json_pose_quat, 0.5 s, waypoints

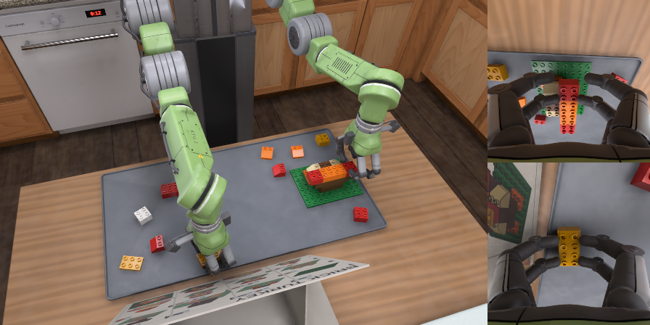R 648 -129 18, 0 0 -100, -93 -36 0, 26, tips 18 -20 131, 18 22 131, -18 21 130, -18 -21 130. L 504 266 68, 0 0 -100, 100 9 0, 40, tips 18 29 131, 18 -27 131, -18 -21 130, -18 21 130. Base. Camera 1042 -136 806, -63 13 -76, 20 98 0
{"right": {"position": [0.648, -0.129, 0.018], "rotation": [0.000, 0.826, -0.563, -0.001], "gripper": 0.026, "thumb": [0.018, -0.020, 0.131], "index": [0.018, 0.022, 0.131], "middle": [-0.018, 0.021, 0.130], "ring": [-0.018, -0.021, 0.130]}, "left": {"position": [0.504, 0.266, 0.068], "rotation": [0.002, 0.675, 0.738, -0.001], "gripper": 0.040, "thumb": [0.018, 0.029, 0.131], "index": [0.018, -0.027, 0.131], "middle": [-0.018, -0.021, 0.130], "ring": [-0.018, 0.021, 0.130]}, "base": [0.000, 0.000, 0.000]}

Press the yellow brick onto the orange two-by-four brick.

{"right": {"position": [0.647, -0.128, 0.017], "gripper": 0.011, "thumb": [0.018, -0.020, 0.129], "index": [0.018, 0.016, 0.128], "middle": [-0.018, 0.016, 0.128], "ring": [-0.018, -0.015, 0.128]}, "left": {"position": [0.504, 0.266, 0.067], "rotation": [0.001, 0.675, 0.738, 0.000], "gripper": 0.045, "thumb": [0.018, 0.031, 0.131], "index": [0.018, -0.031, 0.131], "middle": [-0.018, -0.031, 0.130], "ring": [-0.018, 0.030, 0.130]}, "base": [0.000, 0.000, 0.001]}
